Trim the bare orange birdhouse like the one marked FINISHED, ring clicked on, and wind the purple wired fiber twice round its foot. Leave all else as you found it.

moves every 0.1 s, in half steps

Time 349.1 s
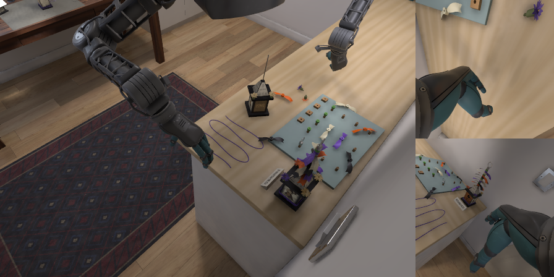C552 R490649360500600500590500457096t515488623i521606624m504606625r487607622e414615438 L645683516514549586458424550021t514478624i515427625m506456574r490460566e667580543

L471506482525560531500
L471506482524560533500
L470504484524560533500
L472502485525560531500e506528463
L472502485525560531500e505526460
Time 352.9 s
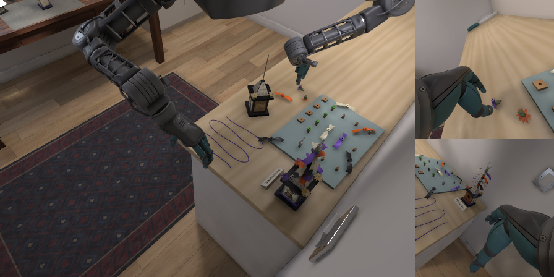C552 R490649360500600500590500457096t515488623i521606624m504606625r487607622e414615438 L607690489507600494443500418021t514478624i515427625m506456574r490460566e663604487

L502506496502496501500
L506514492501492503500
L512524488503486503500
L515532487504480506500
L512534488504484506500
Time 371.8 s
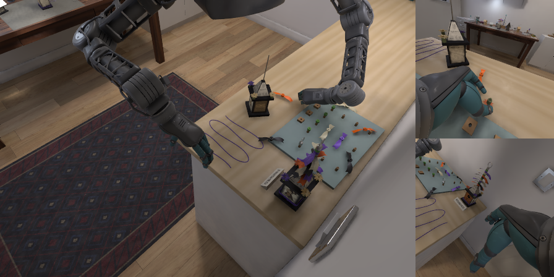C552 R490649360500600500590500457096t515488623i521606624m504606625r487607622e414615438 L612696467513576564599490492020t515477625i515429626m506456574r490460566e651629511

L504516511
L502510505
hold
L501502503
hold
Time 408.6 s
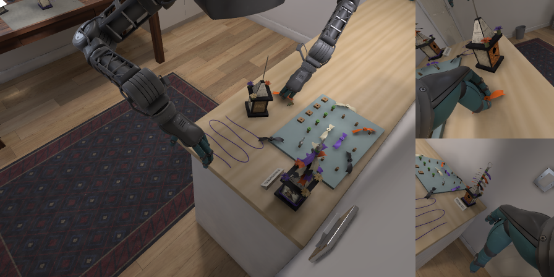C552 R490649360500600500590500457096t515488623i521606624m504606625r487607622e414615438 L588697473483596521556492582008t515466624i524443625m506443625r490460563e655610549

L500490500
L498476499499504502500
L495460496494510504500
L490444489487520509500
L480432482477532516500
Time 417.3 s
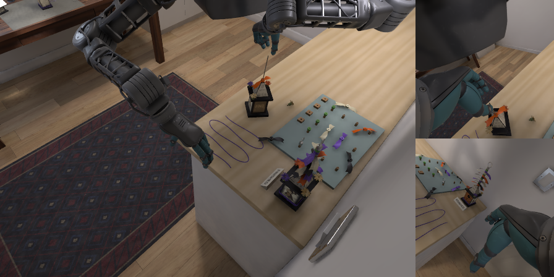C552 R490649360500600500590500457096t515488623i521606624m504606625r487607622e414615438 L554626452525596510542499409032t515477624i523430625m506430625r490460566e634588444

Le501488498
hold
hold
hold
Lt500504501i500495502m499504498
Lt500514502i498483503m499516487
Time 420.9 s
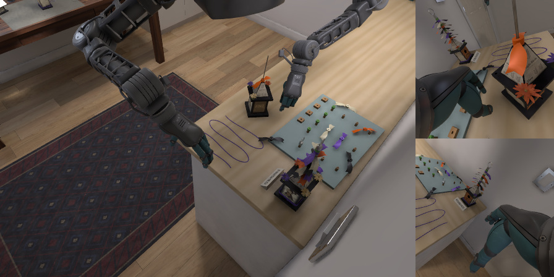C552 R490649360500600500590500457096t515488623i521606624m504606625r487607622e414615438 L580688448486599501513501599019t515477624i515429625m506457574r490460566e661614523

L580506570500434491500e503468572
L569496560502444490500
L554496546504456491500
L533500528502474495500
L516504514500488496500
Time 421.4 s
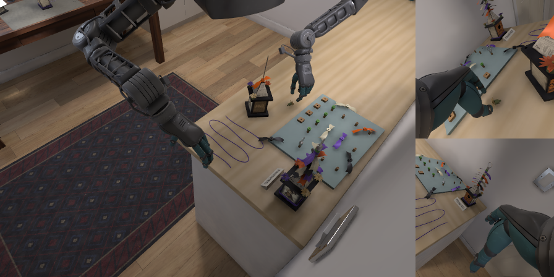C552 R490649360500600500590500457096t515488623i521606624m504606625r487607622e414615438 L596689462493600498469500595019t515477624i515429625m506457574r490460566e662607536

L506504505501496498500
hold
L501500498500500500500
hold
hold
hold
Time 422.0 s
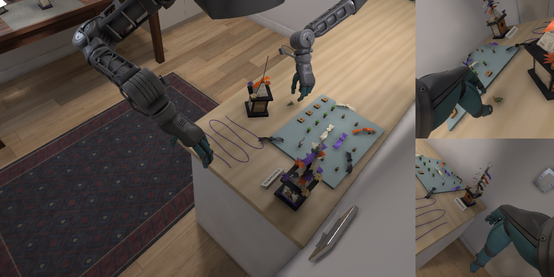C552 R490649360500600500590500457096t515488623i521606624m504606625r487607622e414615438 L597689462493600498467500595019t515477624i515429625m506457574r490460566e662607536

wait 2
L495504498
L489512495500502500500
L481524494500504500500
L479532493499504502500
L482532492499504502500
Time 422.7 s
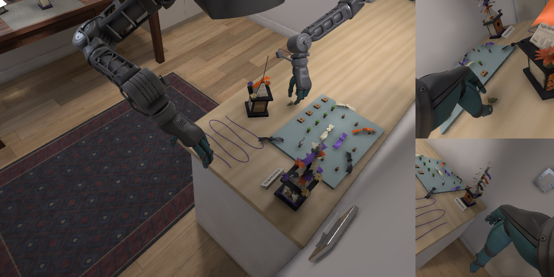C552 R490649360500600500590500457096t515488623i521606624m504606625r487607622e414615438 L594694461493600498469500595019t515477624i515429625m506457574r490460566e660612534

L489530495
L495522498
L497512501
L500504500
hold
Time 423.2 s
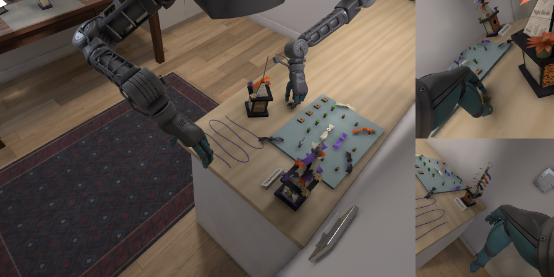C552 R490649360500600500590500457096t515488623i521606624m504606625r487607622e414615438 L592699460493600498470500596019t515477624i515429625m506457574r490460566e658616533

hold
L500500500
L500502500
hold
L500502500
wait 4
L501502503
hold
hold
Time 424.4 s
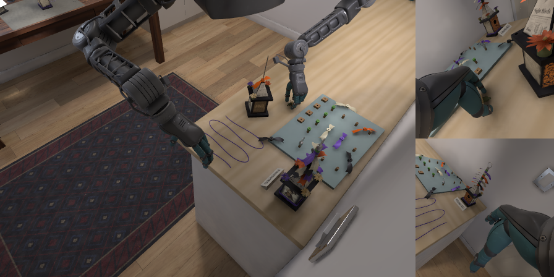C552 R490649360500600500590500457096t515488623i521606624m504606625r487607622e414615438 L592699460493600497470500596019t515477624i515429625m506457574r490460566e658616533

hold
Lt500495500i499505500
Li500505500
Li500505500
Lt500496500i500506500
Lt500497500i500506500
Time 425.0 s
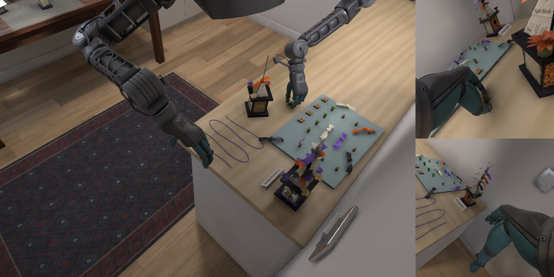C552 R490649360500600500590500457096t515488623i521606624m504606625r487607622e414615438 L593699460493600497470501596011t515471624i515432626m506457574r490460566e658616533

Lt500497500i500507499
Lt500497500i501508499
Lt500497500i501507499
Lt500497500i501505500
Lt500497500i501504500
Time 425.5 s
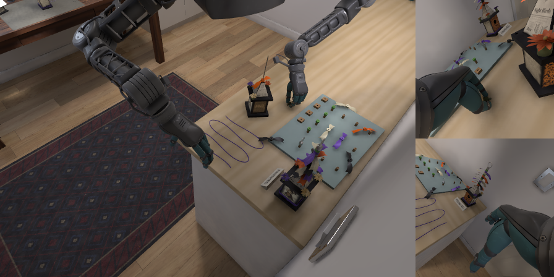C552 R491649360500600500590500457096t515488623i521606624m504606625r487607622e414615438 L593699461493600497470500596003t515467624i516441625m506457574r490460566e658616533

Lt500496500i500504500
Lt500496500i500505500
Lt500498499i500503499r500500499
Lm500500498r500500498
Lm500500497r500500497
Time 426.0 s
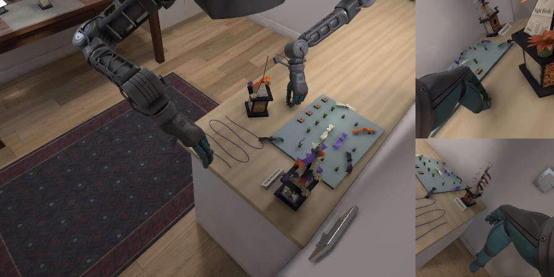C552 R490649360500600500590500457096t515488623i521606624m504606625r487607622e414615438 L593699460493600497470500596002t515466624i516442626m506456573r490460565e658616533

hold
hold
L499498502
L499492502502500501500
L498482499500502504500
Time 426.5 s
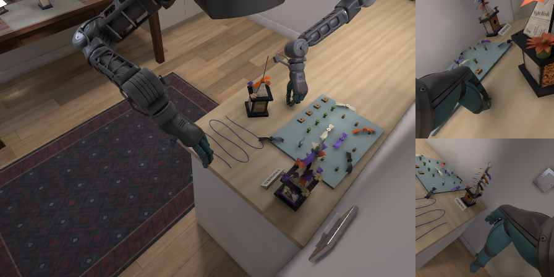C552 R490649360500600500590500457096t515488623i521606624m504606625r487607622e414615438 L592698461492600498471499596002t515466624i516442625m506456572r490460563e658615533

L499472497500502509500
L495472496501502522500
L490478493502502538500
L484490491506504553500
L480500491511506562500
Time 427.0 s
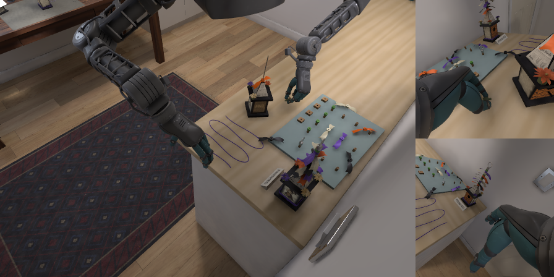C552 R490649360500600500590500457096t515488623i521606624m504606625r487607622e414615438 L588692460461592502476487596002t515466624i516442625m506456571r490460563e662606535

L481500489517504560500
L483498490522500552500e518480466
L484496491526498545500
L484494491532498536500
L484490493536496532500
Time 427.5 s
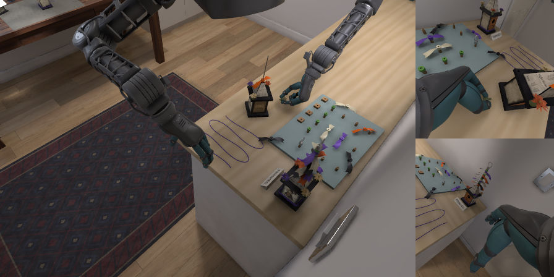C552 R490649360500600500590500457096t515488623i521606624m504606625r487607622e414614438 L583690457427565519486457589002t515466624i516442625m506456571r490460563e667601526

L484486491542494528500e513488438
L486482492555490525500
L487474490566488519500
L487468490571488513500
L490468489573488504500
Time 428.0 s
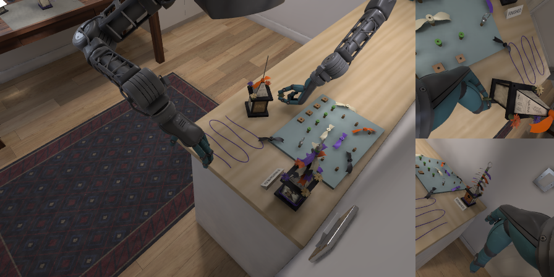C552 R490649360500600500590500457096t515488623i521606624m504606625r487607622e414615438 L579683455414535538489415552002t515466624i516442625m506456571r490460563e669600511

L494468489572488497500e494502431
L495468487570488490500e492498426
L496470485567488482500e487498422
L492472483566488475500
L490474482565488468500
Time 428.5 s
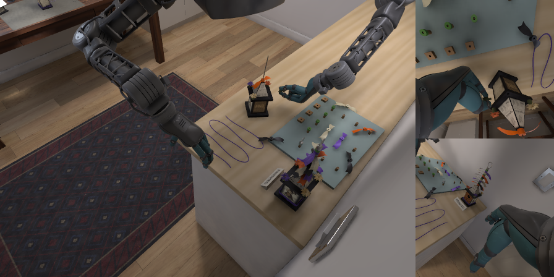C552 R490649360500600500590500457096t515488623i521606624m504606625r487607622e414615438 L577675452412520544473404489002t515466624i516442625m506456571r490460563e666600492

L489478482560486464500
L486480483557486458500
L485482484556486455500
L481484483553486452500e457488417
L479486484549486450500e450484416
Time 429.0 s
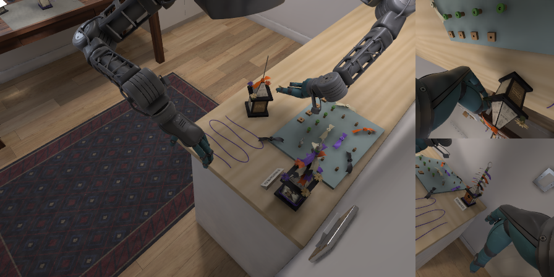C552 R490649360500600500590500457096t515488623i521606624m504606625r487607622e414615438 L573671447416531545446440441002t515466624i516442625m506456571r490460563e657599470

L478488486548486447500e443482417
L477490487546486446500
L475492488542486447500
L476496491537488449500
L481502494530490459500
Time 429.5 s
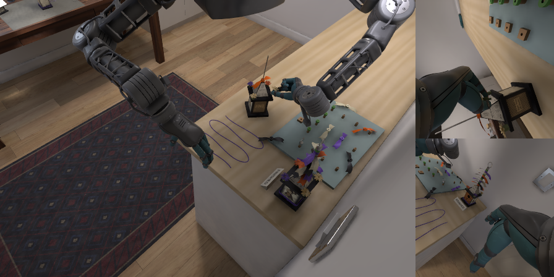C552 R490649360500600500590500457096t515488623i521606624m504606625r487607622e414615438 L567669444430549551439496421002t515466624i516442625m506456571r490460563e641597452

L486506496520494472500
L494508499509496484500
L498506499
hold
L500500500500500500500
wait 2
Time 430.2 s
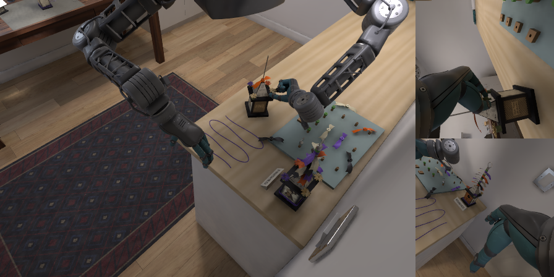C552 R490649360500600500590500457096t515488623i521606624m504606625r487607622e414615438 L566671444434553553442508419002t515466624i516442625m506456571r490460563e636598449

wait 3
L501504498
L499508497
L499512497
L499512497
L501510498
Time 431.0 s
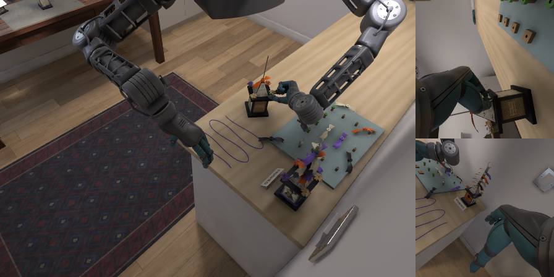C552 R490649360500600500590500457096t515488623i521606624m504606625r487607622e414615438 L566673444434552553442508419002t515466624i516442625m506456571r490460563e635600449

L500506500
hold
hold
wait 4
L501502498
hold
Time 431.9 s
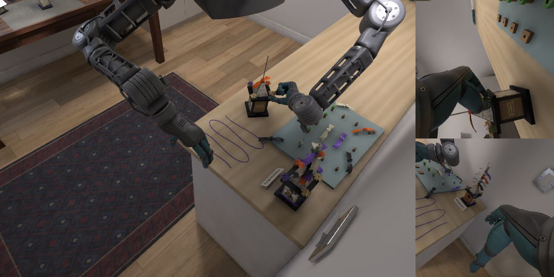C552 R490649360500600500590500457096t515488623i521606624m504606625r487607622e414615438 L566674443434553553442508419002t515466624i516442625m506456571r490460563e635600449

L500504500
L499506502
L500506500
L500504500
hold
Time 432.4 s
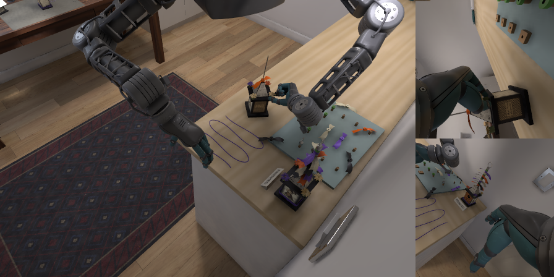C552 R490649360500600500590500457096t515488623i521606624m504606625r487607622e414615438 L566675444434552553442508419002t515466624i516442625m506456571r490460563e634601449

L502502501
hold
hold
hold
Lm500500499r500500499
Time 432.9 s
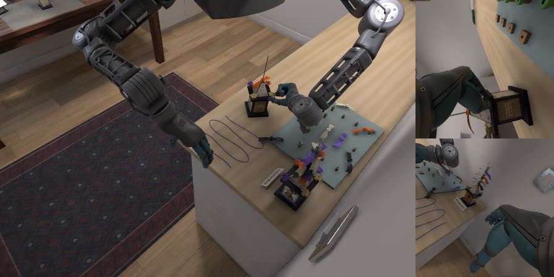C552 R490649360500600500590500457096t515488623i521606624m504606625r487607622e414615438 L566675444434553553442508419002t515467624i516442625m506456571r490460563e634601449

Lt500499500i500501500
Lt500501500i500499500m500500501r500500501
Lt500503500i500497500m500500501r500500501
Lt500505500i499494500
Lt500510500i499488500m500500501r500500501
Lt500507500i499490500r500500502
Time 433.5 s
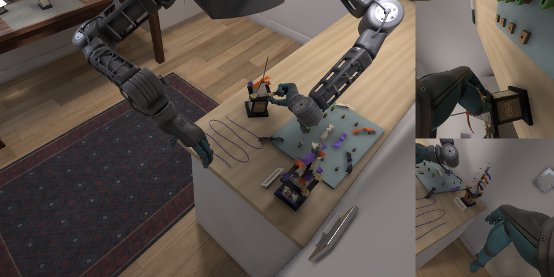C552 R490649360500600500590500457096t515488623i521606624m504606625r487607622e414615438 L566675444434553553442508419013t515474624i515434625m506456572r490460564e634601449

Lm500500502
hold
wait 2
L501498498
L504496495
L511494490
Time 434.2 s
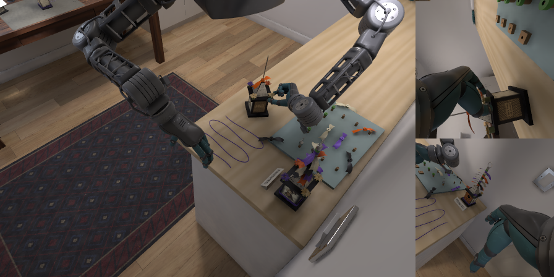C552 R490649360500600500590500457096t515488623i521606624m504606625r487607622e414615438 L567675443434553553442508419018t515476624i515430625m506456574r490460566e634601449

L520488485
L527480479e508480497
L529474476e506468492
L524478480e504468491
L517484488e501476492
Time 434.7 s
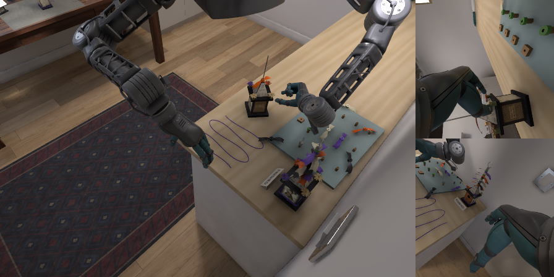C552 R491649360500600500590500457096t515488623i521606624m504606625r487607622e414615438 L573670438434553553442508419018t515476624i515430625m506456574r490460566e636595448

L507492494e500488496
Le497496497
L500500500
hold
hold
Lt500504501i500495501m500500504
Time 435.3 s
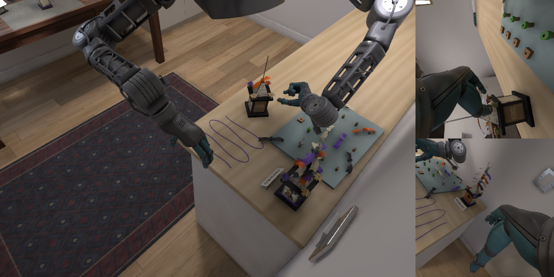C552 R490649360500600500590500457096t515488623i521606624m504606625r487607622e414615438 L574669437434553553442508419018t515476624i515430625m506456574r490460566e636593447

Lt500515502i502484502m499497520
Lt500527501i505473501m498477542
Lt500531499i507474499m497446546
Lt501523497i506480497m501446530
Li504490497m502459509
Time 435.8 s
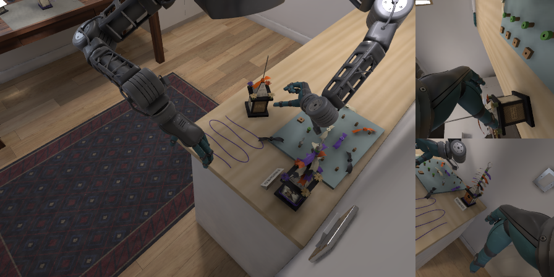C552 R490649360500600500590500457096t515488623i521606624m504606625r487607622e414615438 L574669437434553553442508419087t515508624i521399626m504412625r490460566e636593447

Lt500504499m502481500
hold
Lt500495501i501504500m500508500
L499500497497506503500t500488501i501509500m500512500
L501502494493514506500t500487501m500512500
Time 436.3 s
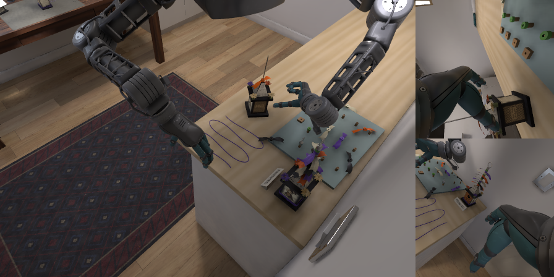C552 R491649360500600500590500457096t515488623i521606624m504606625r487607622e414615438 L574669437434552554440507420089t515507624i523403627m506402625r490460566e636593447

L499504488487526509500t500487500m500512500
L499506484478536514500t500488500i500506499m500512500
L498506481472548518500t500488500i500510500m500512500
L498506479469554519500t500488500i500511500m500512500
L497508479469558521500t500489500i500510500m500512500e481470483
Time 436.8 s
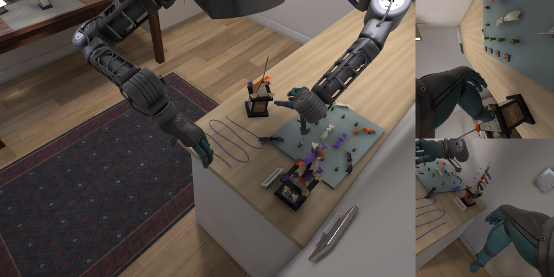C552 R490649360500600500590500457096t515488623i521606624m504606625r487607622e414615438 L574671433448557564416483448054t515488624i524416626m506420626r490460566e631590443

L499508478467558520500t500490500i500511500m500512500
L499508478467558520500t500491500i500512500m500505500
L497510477469558521500t500496500i500506500m500505500
L496512476471558520500t500497500i500506500
L496512476471558520500i500503499m500502499
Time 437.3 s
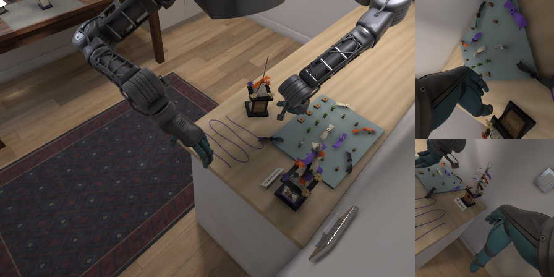C552 R490649360500600500590500457096t515488623i521606624m504606625r487607622e414615438 L575674427473569567409458506031t515477624i524429626m506431626r490460566e629583440

L493512477470560517500t501490498i499508498m500505498r500500499e511494505
L493514477471560515500t500495499i500503499m500502499r500500501e516506509
L489516475473560516500t501488497i499506499m500506499r500500498e518516513
L488518473474562514500t499504501i501497501m501497501r500500501e518514513
L488518473472562514500e521520516
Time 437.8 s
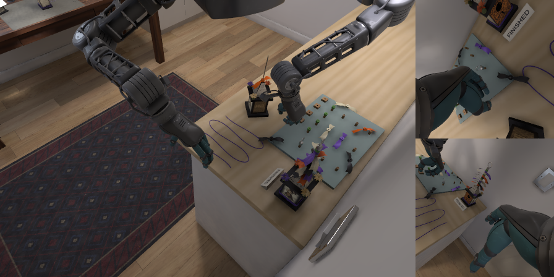C552 R490649360500600500590500457096t515488623i521606624m504606625r487607622e414614438 L573678420497583556437455563015t516467623i523437624m506436624r490460565e632584443

L487520475470562513500e527532523
L488520477471560511500e527528523
L488520477471560511500e524512520
L491522476469560510500e523500517
L490522478469556510500e520496514
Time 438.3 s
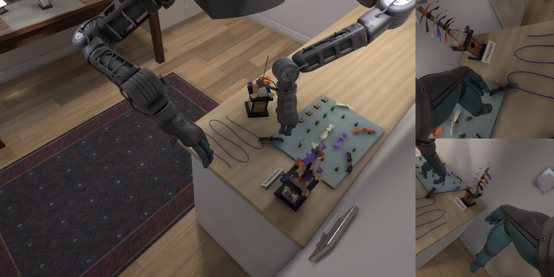C552 R490649360500600500590500457096t515488623i521606624m504606625r487607622e414614438 L570684413512595527488474596027t515474624i524433625m507432625r490460566e639589448

L493522481474548508500e518504515
L496520485482536505500e516506514
L499516493489520504500e509506509
L499512497495510502500
L500506500497504501500
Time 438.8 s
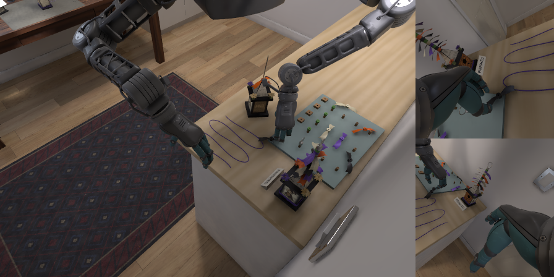C552 R490649360500600500590500457096t515488623i521606624m504606625r487607622e414615438 L569688409513599509517489598027t515474624i524433625m507432625r490460566e642590450

hold
hold
hold
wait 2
L496504500
L490510502
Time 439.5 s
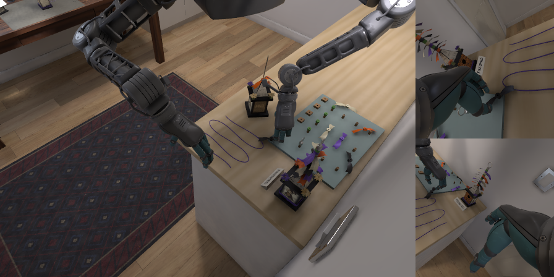C552 R491649360500600500590500457096t515488623i521606624m504606625r487607622e414615438 L569689409513599509517489598027t515474624i524433625m507432625r490460566e642590450

L481516502501500503500
L476522504
L477524503499500502500
L481522502499500502500
L490516502
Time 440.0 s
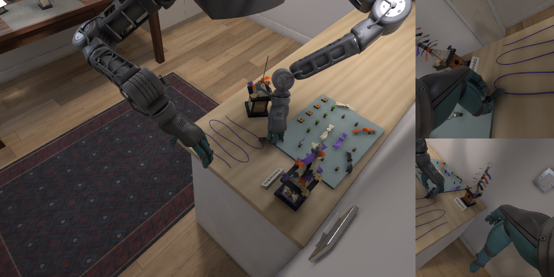C552 R490649360500600500590500457096t515488623i521606624m504606625r487607622e414615438 L563695410511599509517489598027t515474624i524433625m507432625r490460566e638596449

L497510501
hold
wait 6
Lt500494500i500505500m500505500
hold
Li500505500
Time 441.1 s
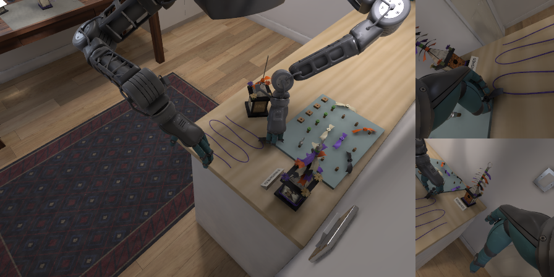C552 R490649360500600500590500457096t515488623i521606624m504606625r487607622e414615438 L563696410511599509517489598020t515470624i524436625m507435625r490460566e637597449

Lt500496500i500505500m500505500
Lt500496500i500505500m500505500
Lt500496500i500505500
Lt500496500i500505500m500505500
Lt500501500i499502500m500502500
